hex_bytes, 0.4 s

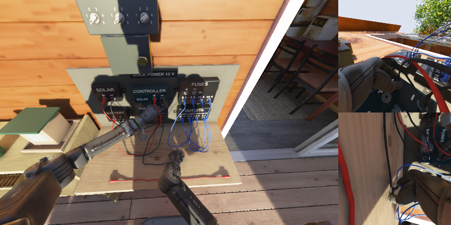R 60 644 287, 61 72 33, -41 -7 91, 2, tips 11 28 104, 14 49 105, 5 37 56, -8 33 51, -18 33 46. L -38 466 476, 61 31 73, -50 86 6, 1, tips 15 -29 105, 13 -48 107, 6 -38 52, -9 -36 47, -18 -35 42. Base. Camera 654, 0 71 70, 100 0 0

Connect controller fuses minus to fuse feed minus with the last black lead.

7827DA75F72C80D733FFF7F88167F18037F37FA8018027E08028047E27FF8077F4800800800800800800FFF800800800800800800800800800800800800800800800800800800
